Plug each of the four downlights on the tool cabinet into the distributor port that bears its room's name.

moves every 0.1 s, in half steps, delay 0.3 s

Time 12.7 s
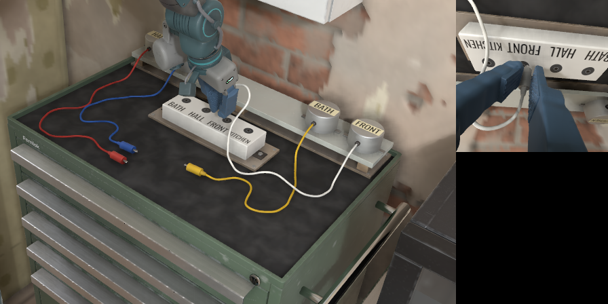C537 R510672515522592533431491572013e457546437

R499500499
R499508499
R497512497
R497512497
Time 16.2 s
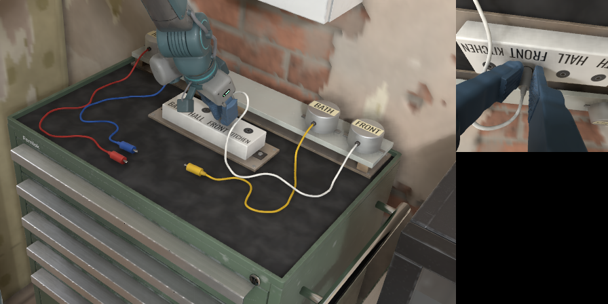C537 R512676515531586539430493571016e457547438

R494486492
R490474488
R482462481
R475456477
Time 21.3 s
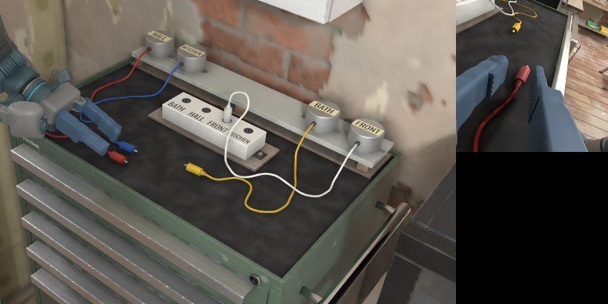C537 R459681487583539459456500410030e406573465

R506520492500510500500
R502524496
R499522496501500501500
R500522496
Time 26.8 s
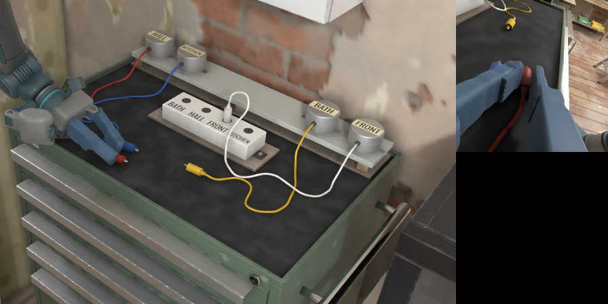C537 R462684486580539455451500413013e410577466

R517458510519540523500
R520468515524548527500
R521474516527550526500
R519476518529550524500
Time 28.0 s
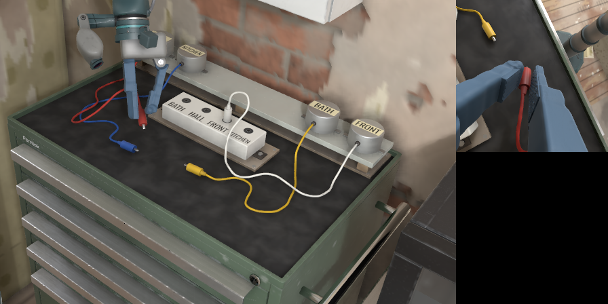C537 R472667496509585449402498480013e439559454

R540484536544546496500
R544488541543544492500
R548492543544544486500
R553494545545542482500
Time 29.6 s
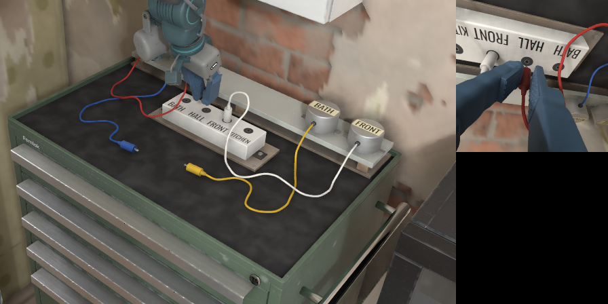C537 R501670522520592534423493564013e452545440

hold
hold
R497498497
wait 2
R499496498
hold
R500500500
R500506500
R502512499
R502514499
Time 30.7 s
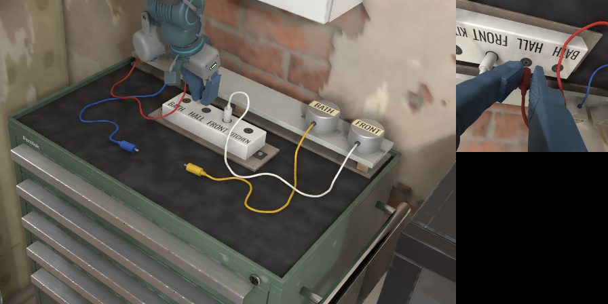C537 R500670522520592534423493564013e452545440

R500512497
R499510498
R499512498
R497514497
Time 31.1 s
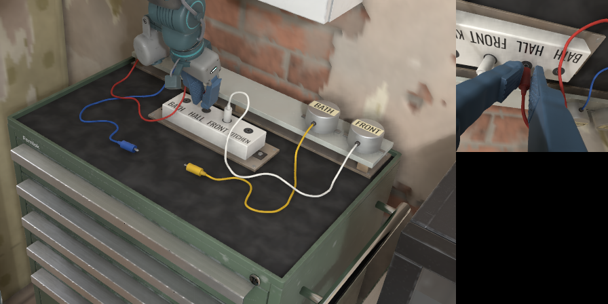C537 R501673522520592534423493564013e452547441

R497518497
R496520495
R496524495498500501500
R496526495
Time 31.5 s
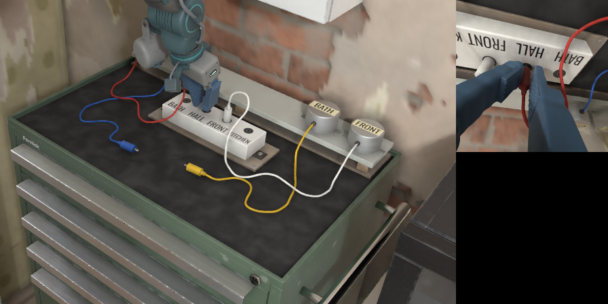C537 R501674522520592534423493564013e453548442

R495528494
hold
R496512495
R496498495
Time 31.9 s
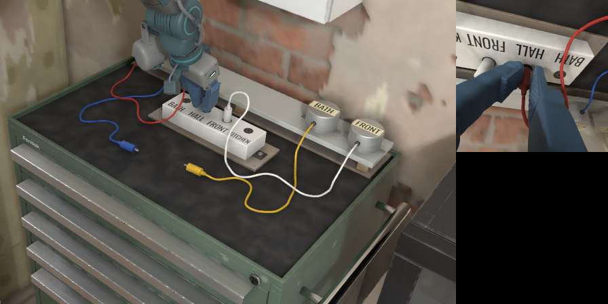C537 R501674523522591535423493564013e452549442

R497492497
hold
hold
R497492497500500500514
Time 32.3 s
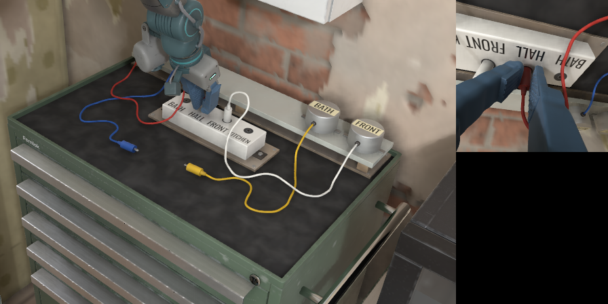C537 R501675522521592534423493564013e453549442

hold
hold
hold
R499496498
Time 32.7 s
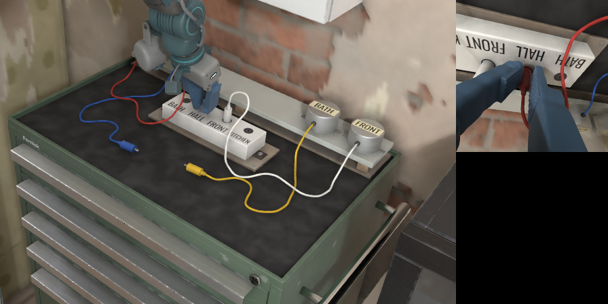C537 R501675522520592533423493564014e453549442

R497490497
R492480491
R486462480
R477448473497496503500
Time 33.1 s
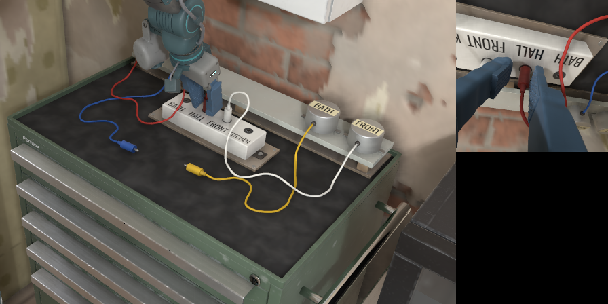C537 R501674522520592534423493564027e452548442

R467446468488488508500
R460454468480482514500
R456472471471474518500
R454486471464466522500
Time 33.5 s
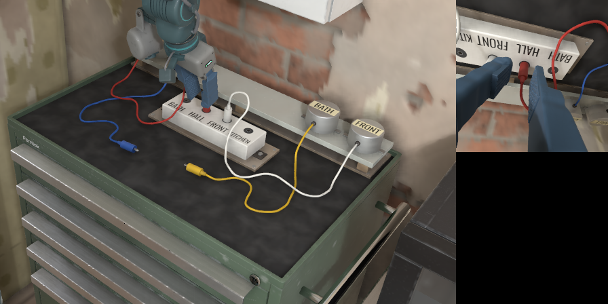C537 R497666518518593533422493562027e450542438

R455498472458462520500
R456502472455460518500
R459506471454458515500
R460508470455456511500
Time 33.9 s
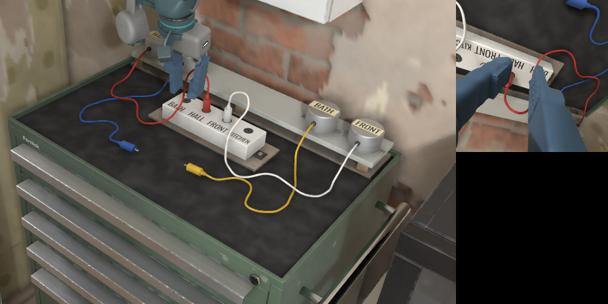C537 R488661512501599514412495547027e449539437

R463510469456454507500
R467512470456452504500
R470514472458450499500
R473518473458450496500
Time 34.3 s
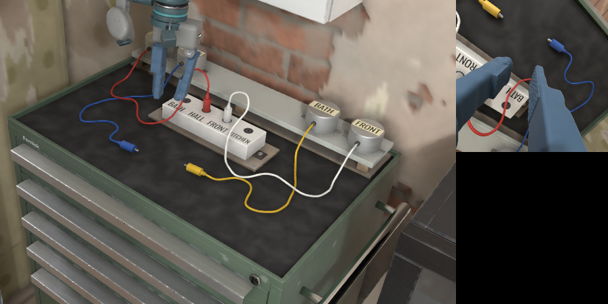C537 R479663506494597476401497514027e447552447

R475518473460450492500
R477518475461450488500
R479516475464448486500
R480518477466448482500
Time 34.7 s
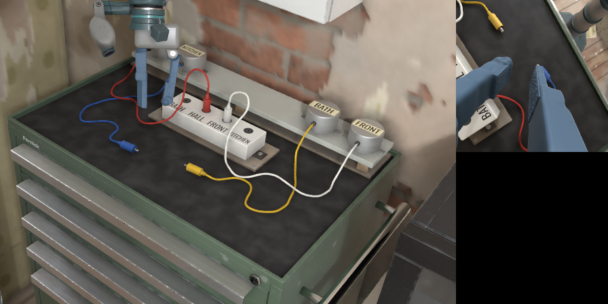C537 R474666502507587451401498483027e442561454

R482516477468448479500
R482516479469448478500
R483516482472448474500
R483518483475450471500
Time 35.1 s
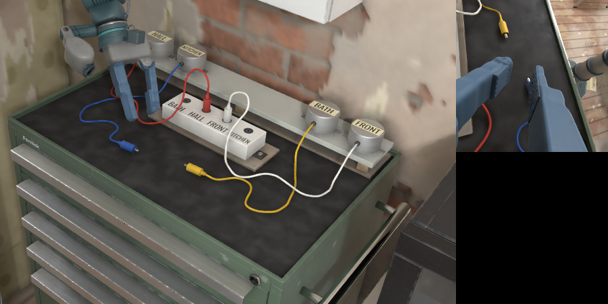C537 R469671497541568439417500444027e427569462

R484520487480456475500
R488524489486466481500
R494520492493480488500
R497516495496490493500
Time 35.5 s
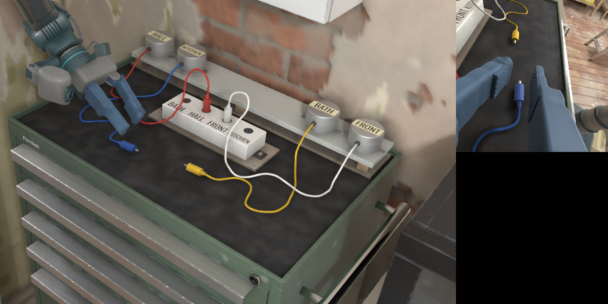C537 R466675494570548447439500420027e417572465

hold
hold
R500496496
hold
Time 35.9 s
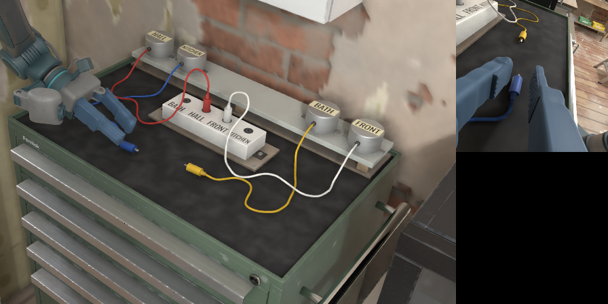C537 R465679493580539455451500413027e411576466

hold
hold
hold
R503498496
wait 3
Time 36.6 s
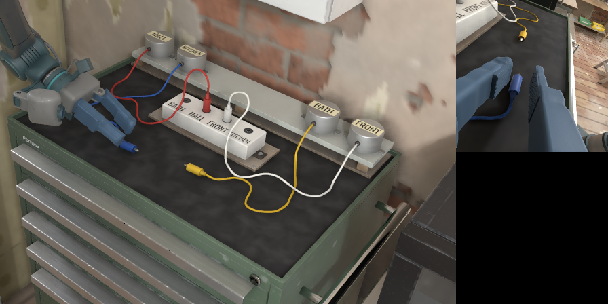C537 R465679493580539455451500413027e411577466

R504500503
R507506505500498500500
R506516503
R503524501
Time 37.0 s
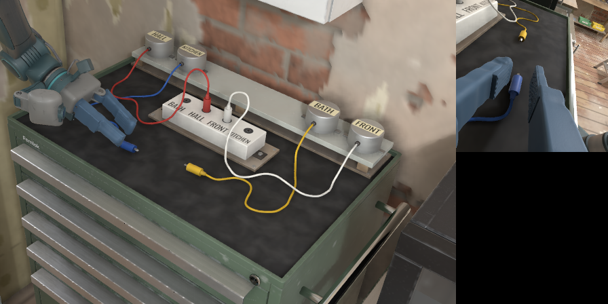C537 R465679493580539455451500413027e411577466

R501524497
R501516497
R501508497
hold
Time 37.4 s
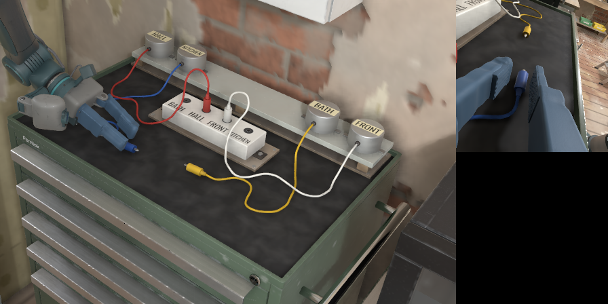C537 R466683495580539455451499413027e412581467

hold
R501502497503498501472
hold
R501502497501500502500
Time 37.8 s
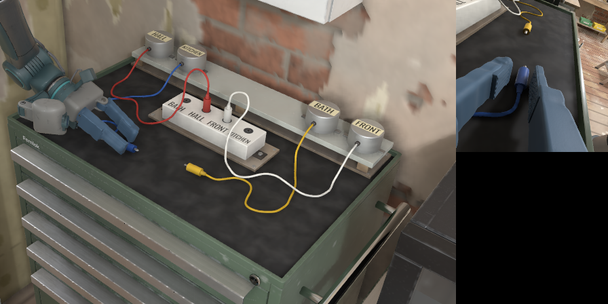C537 R466685494581538455451499413027e412583468

hold
hold
hold
hold
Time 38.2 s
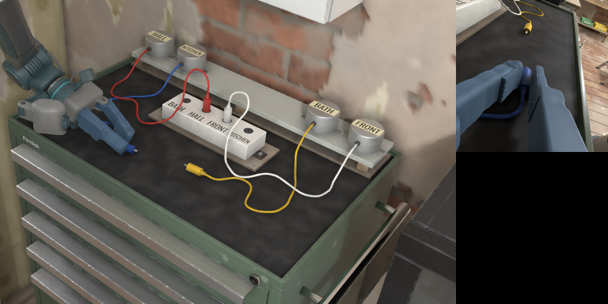C537 R466685494581539455452500412014e412582468

hold
R501494497
R501482497
R507466496503508505500
R513454495506518510500
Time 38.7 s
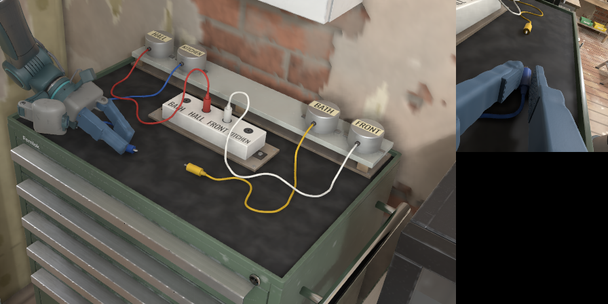C537 R466685494581539455452500412013e412583468

R524454493513532518500
R531460492518542522500
R535468494523550525500
R536474495526552525500
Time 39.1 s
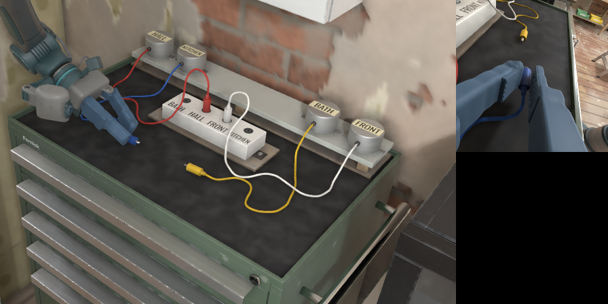C537 R468678494574544450445500417013e414577466

R537476496528552523500
R537476498530552521500
R536476500531552518500
R537478499535552516500
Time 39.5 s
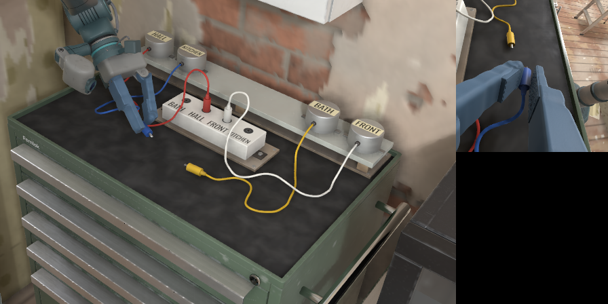C537 R475672494544565438419499442013e428570462

R539478501537552511500
R540478500537552508500
R543478501538552506500
R544480501538552502500
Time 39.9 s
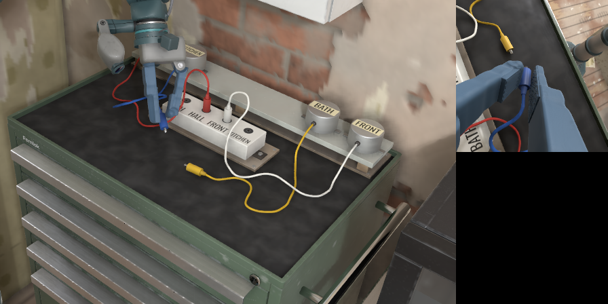C537 R483668494512582445403498476013e442565456

R550482499540550499500
R554484498542548495500
R558488497541546489500
R562492493540546486500
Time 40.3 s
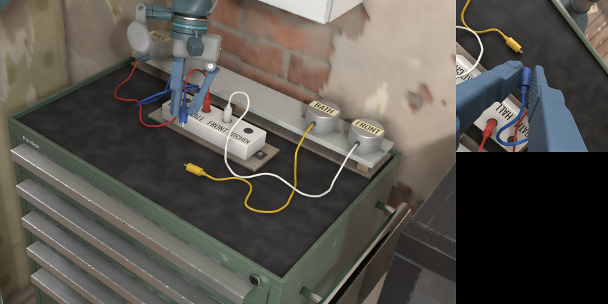C537 R492664495492595468401496514013e453556446

R567494492541544484500
R571496489541542480500
R574502490540538477500
R577506494536536475500
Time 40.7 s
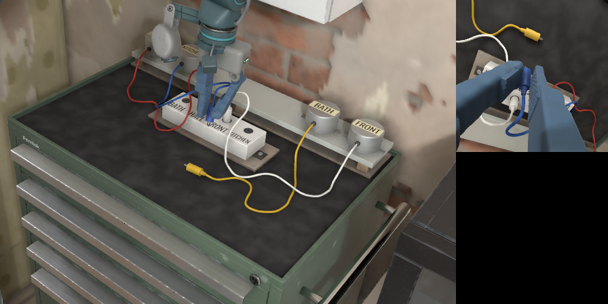C537 R505663495494600500411495545013e459545434

R575514507528530477500
R565524521521522482500
R538528538513514488500
R510526547507506493500
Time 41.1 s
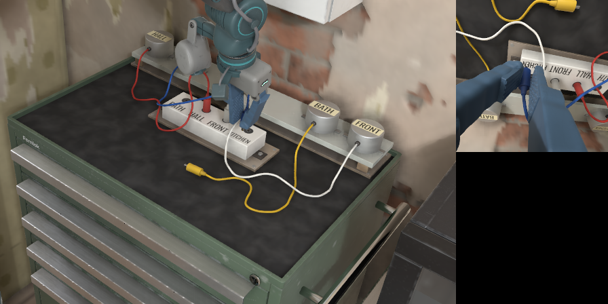C537 R523664494515595528427492568013e464539425

R481516546501502496500
R466508536
R468500525
R476500514
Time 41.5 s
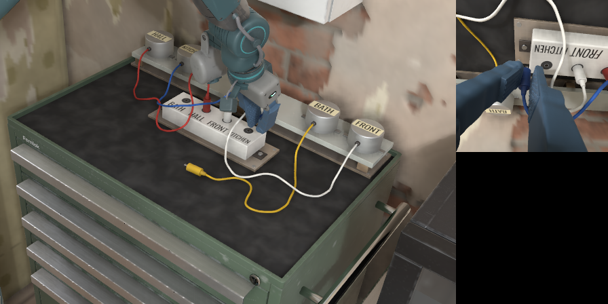C537 R528670501522592532431492572013e466544428

R489500506
hold
hold
hold
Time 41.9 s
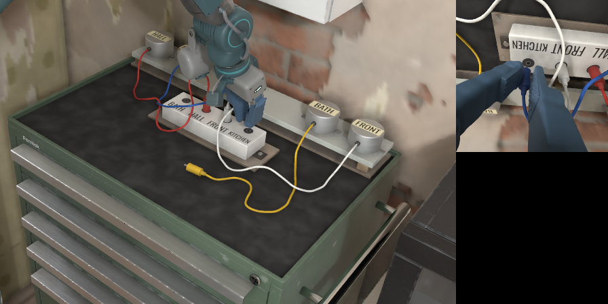C537 R523671506523592532431492572013e463546432

hold
hold
R496496499
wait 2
R497498500
hold
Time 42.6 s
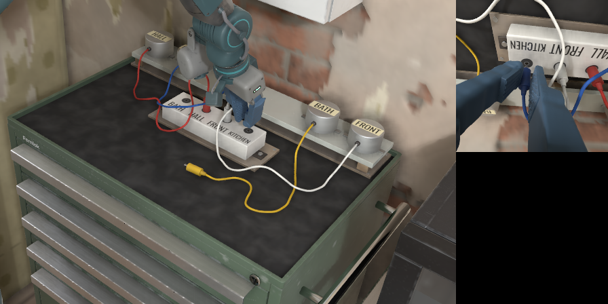C537 R522671506523592532431492572013e463546432

hold
R499502499
R499506499
R500510500
R500512500
R499512499
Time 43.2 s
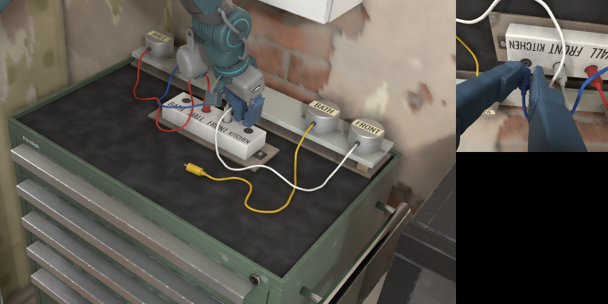C537 R522671507523592532431492572013e463546433

R497510497
R497514497
R497516497
R497518497
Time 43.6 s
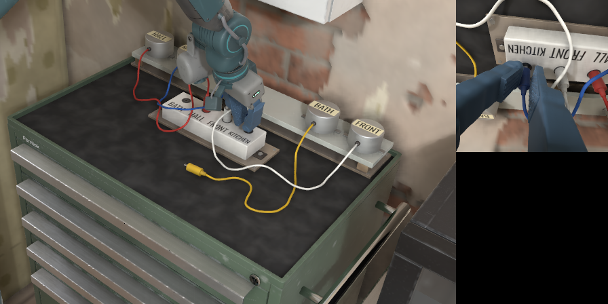C537 R522674507523592532431492572014e463548433

R496522496
R496524496
R496520496
R494520495
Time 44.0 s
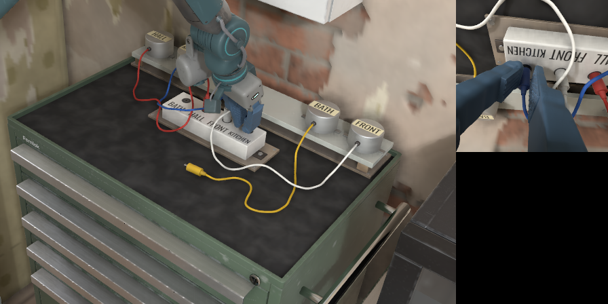C537 R522675507524591533431492572013e464548434

R494518495
R496508496
R497496497
R496492499
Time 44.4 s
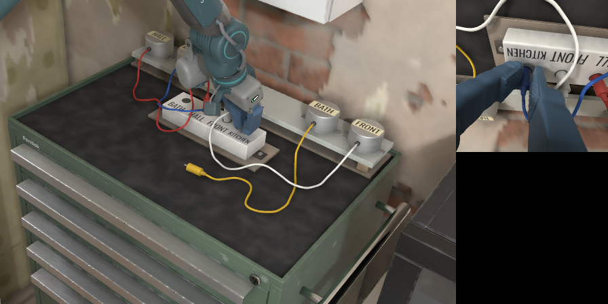C537 R523675507525591533431492572013e464549434

hold
hold
R497496497
hold
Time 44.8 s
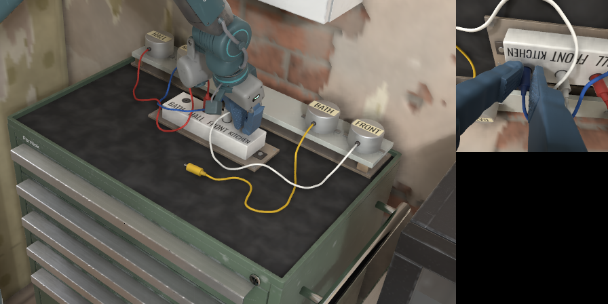C537 R523675507523592532431492572013e464549434

hold
hold
hold
hold
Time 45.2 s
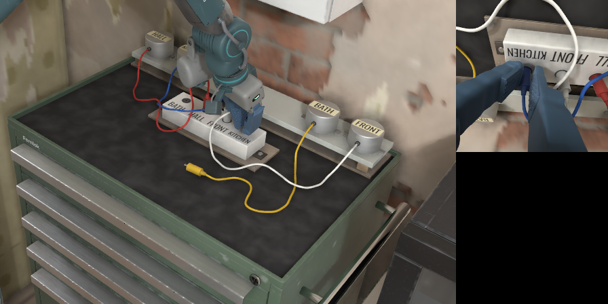C537 R523675507523592532431492572013e464549434

hold
hold
R499498499500500500514
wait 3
R497496497
R494488495
R490476490
R482458484
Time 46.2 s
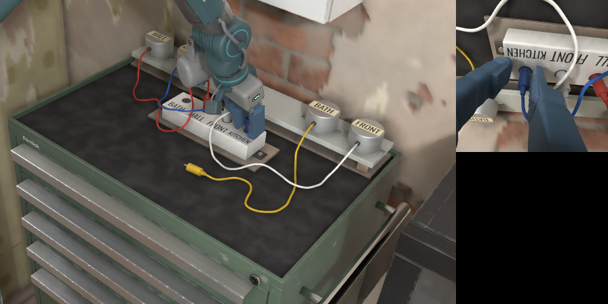C537 R523675507523592532431492572027e464549434

R477446475496504504500
R473446467490508510500
R472454463484514518500
R472470459476520527500
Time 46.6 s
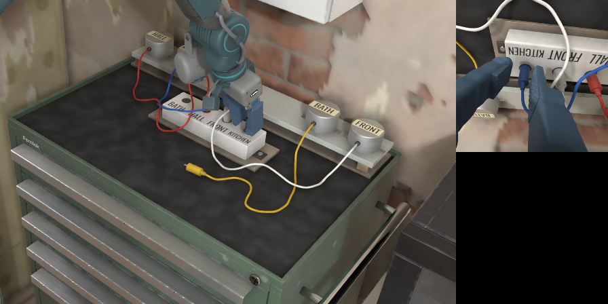C537 R521671505523592532431492572027e462545432

R474484460472526534500
R475498460472528539500
R475504463474530541500
R476508466475532544500
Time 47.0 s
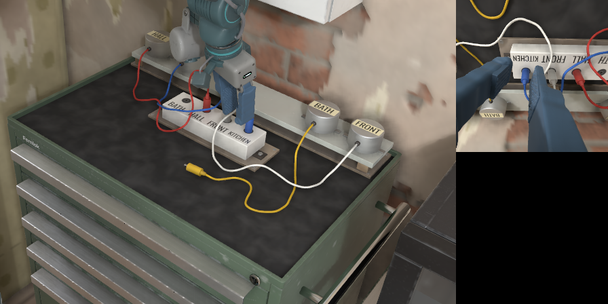C537 R515662498514597520439492579027e459538428

R477510472478536545500
R480514477481536546500
R482516480485538546500
R482518484490538547500
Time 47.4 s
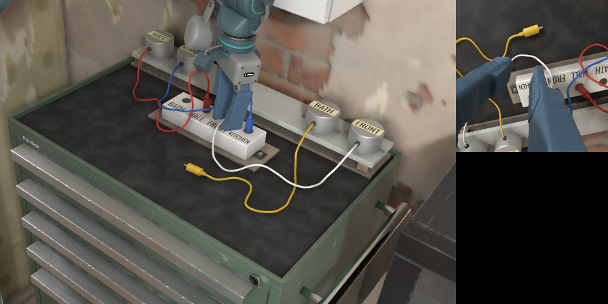C537 R510662490488599501460494592027e465546430

R483518486494540546500
R485520490497540546500
R486520493501540546500
R486520496504540546500
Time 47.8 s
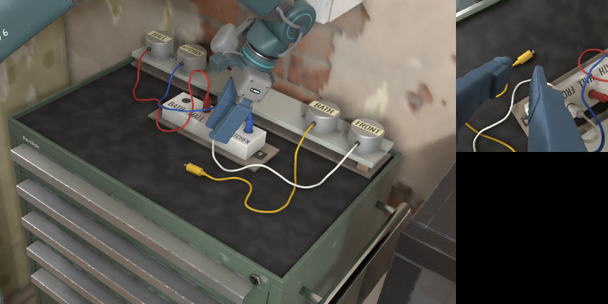C537 R507666487456590498488497599027e475560431

R488520497508540543500
R489520496511540543500
R491520496514538540500
R491522499513532534500
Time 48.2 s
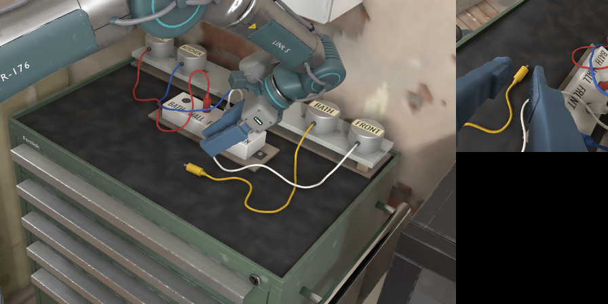C537 R504671485428567517522499598027e487577425

R494524500512526523500
R494522501507516514500
R495514498504506507500
R497506499
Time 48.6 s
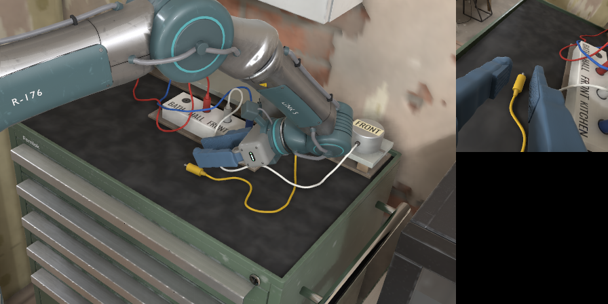C537 R503676485420544541546500589027e493586419

hold
hold
hold
hold
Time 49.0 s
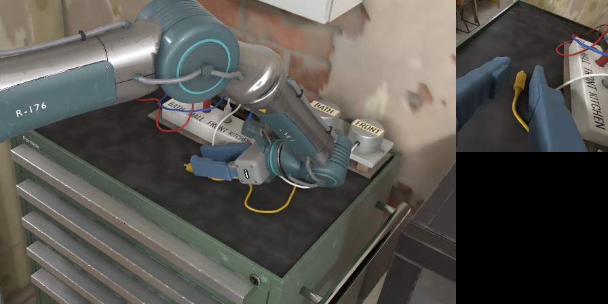C537 R503679485420539546550500586027e494589419

hold
R494496499
hold
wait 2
R494498501
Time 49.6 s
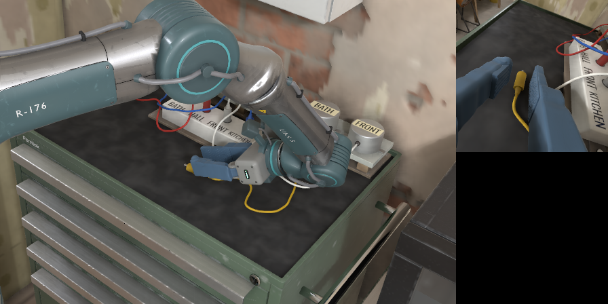C537 R503679485421539546550500586027e494589419

R487500501
R482506502
R482514502
R487520501
R493522500
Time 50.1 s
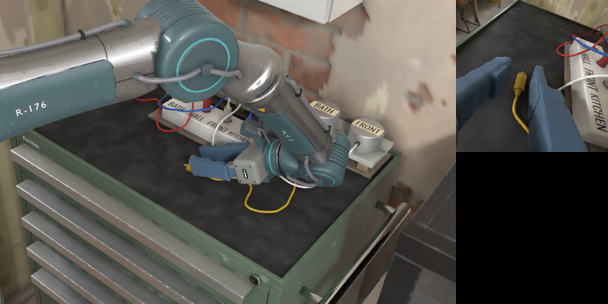C537 R502679485420539546550500586027e494588419

R497516499
R497512499
hold
hold
